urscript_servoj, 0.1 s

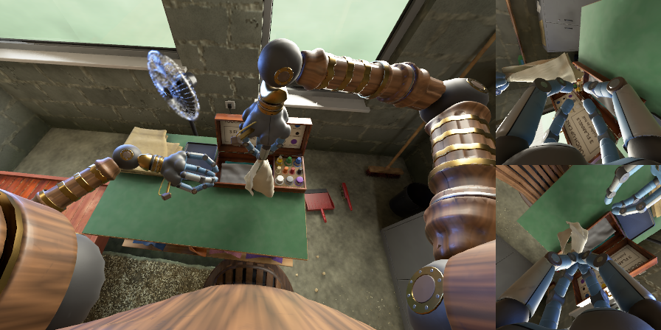R joints 31 84 -79 131 92 -98 94, 459 -7 1221, 0 8 -100, 100 9 1, 1, tips 0 -10 179, 8 0 179, 0 10 180, -14 1 180. L joints 95 66 -116 127 111 -50 -24, 445 166 1064, 7 -87 -48, -74 28 -62, 35, tips 0 27 178, 27 0 178, 0 -27 178, -27 0 179. Torso joints 475. Camera 103 5 1706, 53 4 -85, 7 -100 0
servoj([0.5393, 1.4578, -1.3746, 2.2842, 1.5993, -1.7103, 1.6452]) # right
rq_move(254) # right
set_thumb([0.000, -0.010, 0.179]) # right
set_index([0.008, 0.000, 0.179]) # right
set_middle([0.000, 0.010, 0.180]) # right
set_ring([-0.014, 0.001, 0.180]) # right
servoj([1.6573, 1.1486, -2.0209, 2.2163, 1.9376, -0.8810, -0.4266]) # left
rq_move(209) # left
set_thumb([0.000, 0.027, 0.178]) # left
set_index([0.027, 0.000, 0.178]) # left
set_middle([0.000, -0.027, 0.178]) # left
set_ring([-0.027, 0.000, 0.179]) # left
set_torso([0.475])

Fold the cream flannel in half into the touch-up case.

servoj([0.5375, 1.4596, -1.3698, 2.2809, 1.6040, -1.7117, 1.6444]) # right
rq_move(255) # right
set_thumb([0.000, 0.015, 0.162]) # right
set_index([-0.027, 0.000, 0.152]) # right
set_middle([0.000, -0.027, 0.152]) # right
set_ring([0.023, 0.000, 0.153]) # right
servoj([1.6574, 1.1492, -2.0200, 2.2167, 1.9384, -0.8814, -0.4262]) # left
